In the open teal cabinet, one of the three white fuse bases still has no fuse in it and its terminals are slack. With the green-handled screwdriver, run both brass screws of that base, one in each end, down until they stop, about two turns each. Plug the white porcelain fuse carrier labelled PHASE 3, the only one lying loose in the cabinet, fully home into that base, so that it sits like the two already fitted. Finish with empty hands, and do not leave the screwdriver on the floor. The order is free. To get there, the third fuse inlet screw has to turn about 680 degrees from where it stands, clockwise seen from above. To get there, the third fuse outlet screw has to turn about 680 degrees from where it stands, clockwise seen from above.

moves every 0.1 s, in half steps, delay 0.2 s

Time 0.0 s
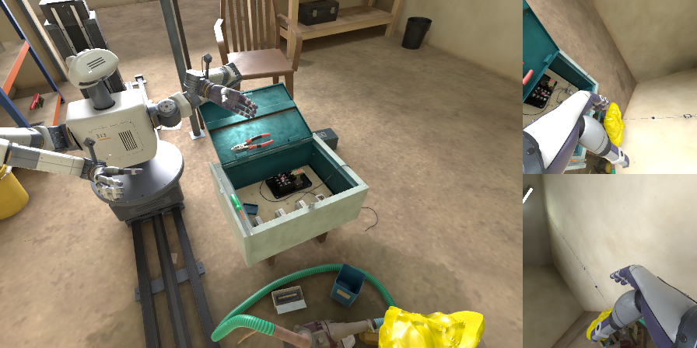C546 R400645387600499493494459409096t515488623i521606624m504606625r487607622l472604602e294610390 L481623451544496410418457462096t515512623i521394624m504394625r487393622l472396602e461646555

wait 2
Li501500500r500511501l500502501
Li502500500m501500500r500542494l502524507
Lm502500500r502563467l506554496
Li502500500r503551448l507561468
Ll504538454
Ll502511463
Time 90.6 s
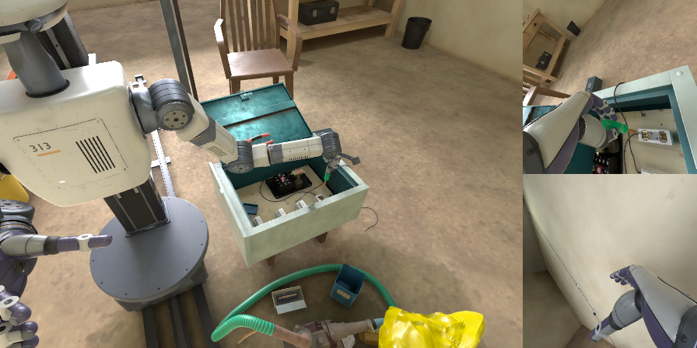C546 R448571281600499493493459409096t515488623i521606624m504606625r487607622l472604602e342537283 L569703451486599503437493423011t516466624i524441625m507438625r490459561l479460555e477661428

L500502496500538500500
L500502496500538500500
L500502494500538500500
L500502494498538500500
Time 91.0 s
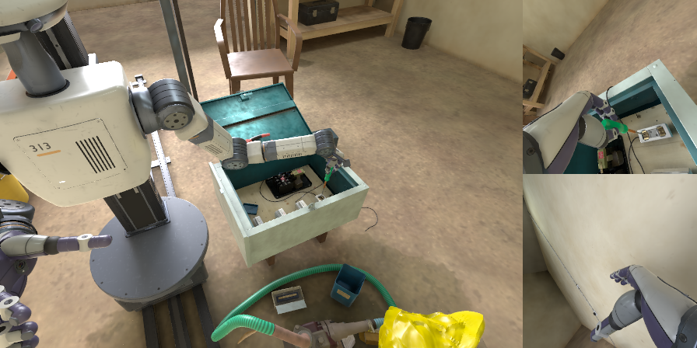C546 R448571281600499493493459409096t515488623i521606624m504606625r487607622l472604602e342537283 L570703450487599507418493443011t516466624i524441625m507438625r490459561l479460555e472660433

L500502494498538500500
L500502494500536500500
L500500494500536500500
L500500498500524500500
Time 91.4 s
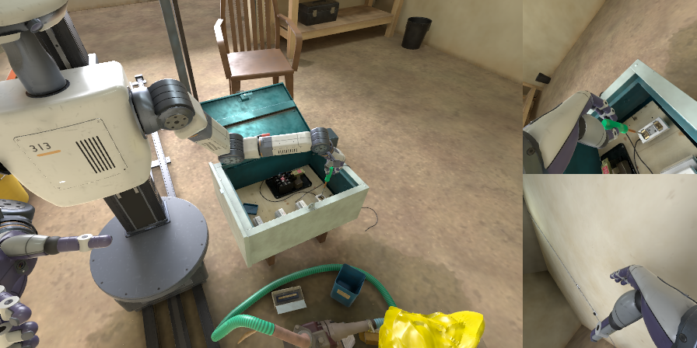C546 R448571281600499494494459409096t515488623i521606624m504606625r487607622l472604602e342537283 L570703449489599509406493467011t516466624i524441625m507438625r490459561l479460555e469658439

L500500500
hold
hold
hold
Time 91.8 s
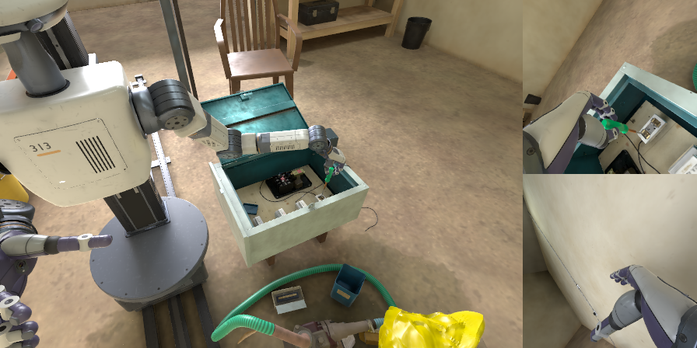C546 R448571281600499493494459409096t515488623i521606624m504606625r487607622l472604602e342537283 L570703449490599511402493481011t516466624i524441625m507438625r490459561l479460555e468657441

hold
L492500498500508496500
L486500496500520492500
L480500497498536490500
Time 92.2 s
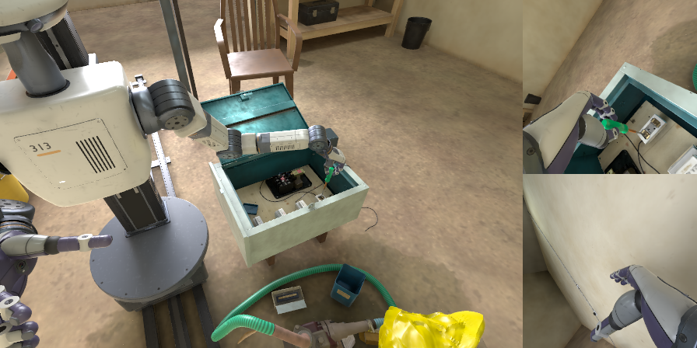C546 R448571281600499493493459409096t515488623i521606624m504606625r487607622l472604602e342537283 L570703448492599511402494482011t516466624i524441625m507438625r490459561l479460555e467657441

L480502497498550490500
L480502501498558490500
L482502503498558492500
L488502504498558496500
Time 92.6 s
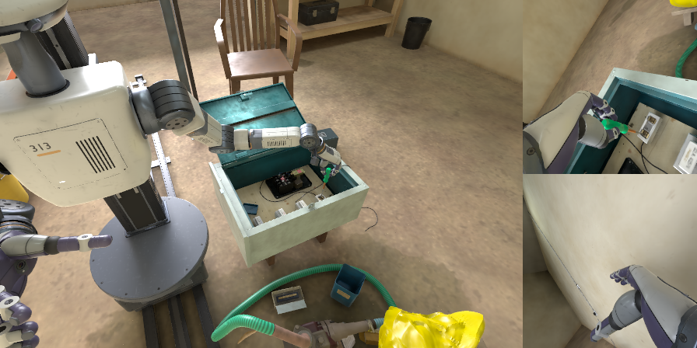C546 R448571281600499494494459409096t515488623i521606624m504606625r487607622l472604602e342537283 L566703448502599512401501515011t517466624i524441625m506439625r490459561l479460555e460654449

L494502502498556498500
L498502502498544500500
L500502502498528500500t495497499
L500502500498516500500
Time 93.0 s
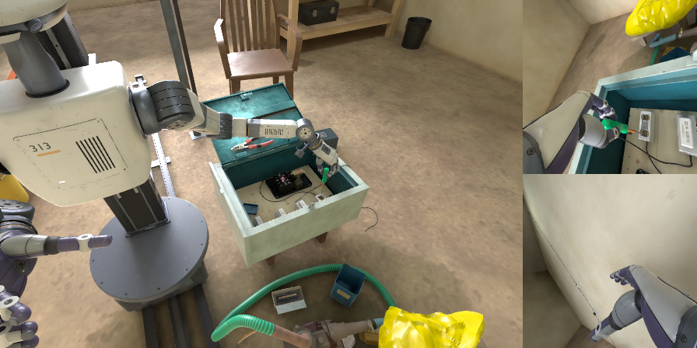C546 R448571281600499494494459409096t515488623i521606624m504606625r487607622l472604602e342537283 L565703448508599509412503547011t519466624i524441625m506439625r490459561l479460555e459648456

L500502500
hold
hold
hold
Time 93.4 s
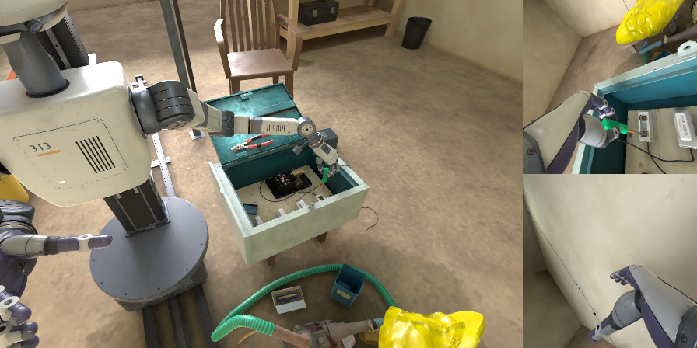C546 R448571281600499493493459409096t515488623i521606624m504606625r487607622l472604602e342537283 L565703448509599508417503556011t519466624i524441625m506439625r490459561l479460555e461646457

hold
hold
hold
hold
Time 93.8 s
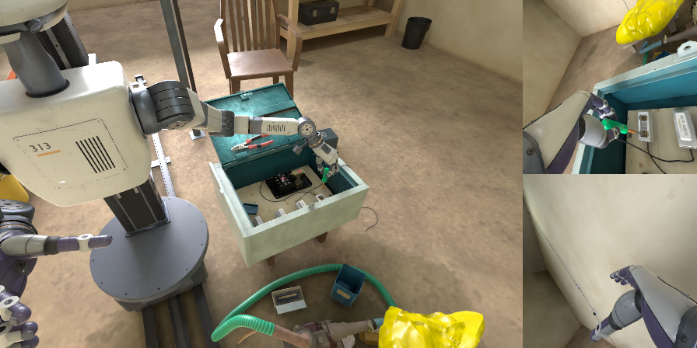C546 R448571281600499493493459409096t515488623i521606624m504606625r487607622l472604602e342537283 L565703448509599507417503555011t518466624i524441625m506438625r490459561l479460555e461646457

hold
hold
L500502500500510500500
L498502500500522500500
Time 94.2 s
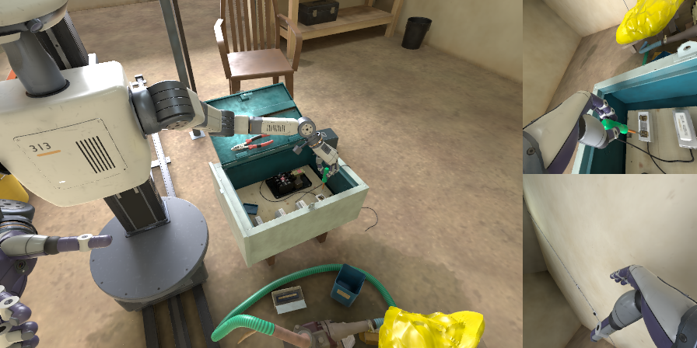C546 R448571281600499493493459409096t515488623i521606624m504606625r487607622l472604602e342537283 L565703448509599507417503555011t518466624i524441625m506438625r490459561l479460555e461646457

L498502502500538500500
L498502504500552500500
L500502504500560500500
L500500504500560500500
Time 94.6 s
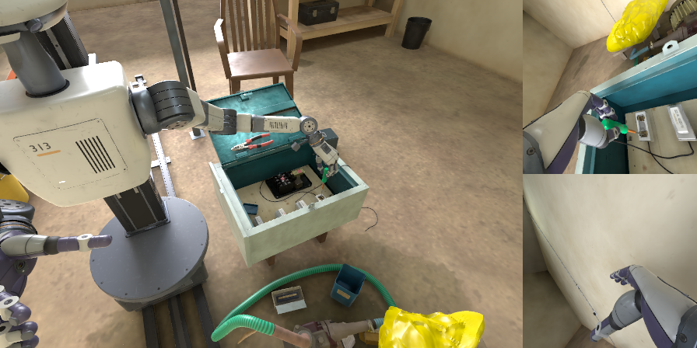C546 R448571281600499493493459409096t515488623i521606624m504606625r487607622l472604602e342537283 L564703448510599506429503570011t519466624i524441625m506438625r490459561l479460555e464645458

L500498502500546500500t501497500m500499500
L500498502500532500500t501498501i500503501m500503501r500501505l500501505
L500500500500516500500t501498501
Lt500497500i500504500m500504500
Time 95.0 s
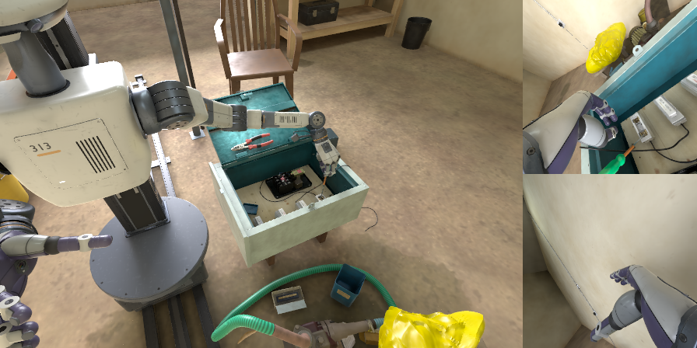C546 R448571281600499493494459409096t515488623i521606624m504606625r487607622l472604602e342537283 L564703449512599502460503591006t514462624i524442625m506440625r490459561l479460555e473641457

Lt500496500i500506500m500505500
Lt500496500m500505500
Lm500505500
Lt501495499i499504499m500502499r499499499l500499499
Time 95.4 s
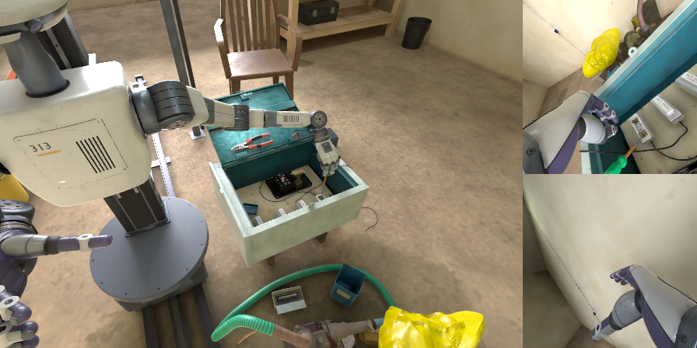C546 R448571281600499493493459409096t515488623i521606624m504606625r487607622l472604602e342537283 L564703449512599501464503593000t515458624i524448626m507447626r491460566l479461560e476640457

Lm500502499r499499498l500499498
Lt501496499
Lr500500498l500500498
hold
hold
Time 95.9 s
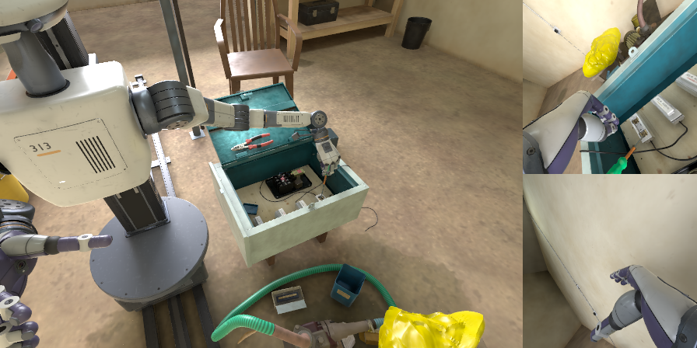C546 R448571281600499493493459409096t515488623i521606624m504606625r487607622l472604602e342537283 L564703449512599501464503593000t515458625i524449626m507448626r490460563l478460557e476640457

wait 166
L502476506t500499499i500498500m500500499r500500501l501500501
L506456514498496500500t500507500i501492500m500492500r500500502
L509460528494488500500t500517500i500484500m500487500l500500502
L511482538490478502500t500519500i500485499m500483500r500500502
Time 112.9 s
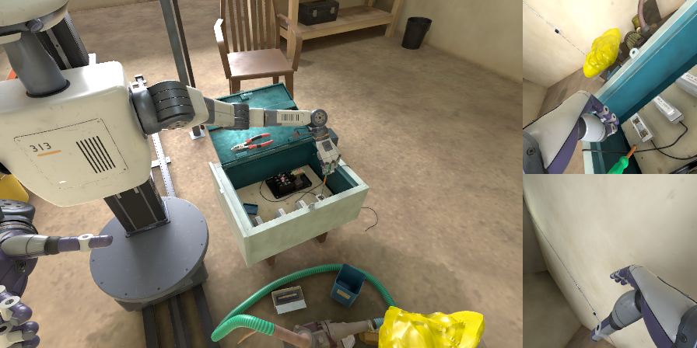C546 R448571281600499493494459409096t515488623i521606624m504606625r487607622l472604602e342537283 L565699450512599501463504593000t515459624i524448626m507446625r490460564l479461558e475638458

L513496544488472502500i499486499
L515502546486468502500
L515504548486468504500
L515506546486468502500i500498500
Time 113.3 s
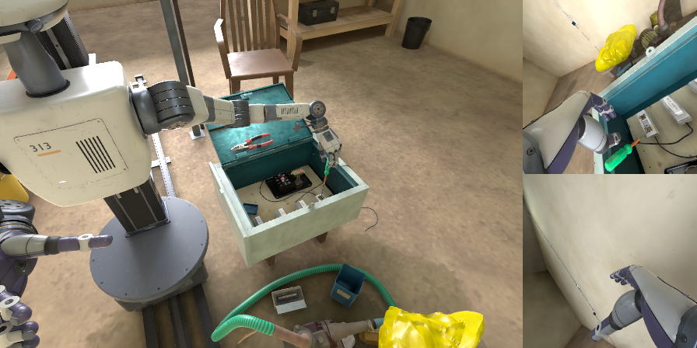C546 R448571281600499493494459409096t515488623i521606624m504606625r487607622l472604602e342537283 L567696459511599494446511583032t515477624i523431625m507430625r490460566l478461559e476637458

L515506546486468502500
L513506548488466502500
L515504548486466502500
L513504544488470502500
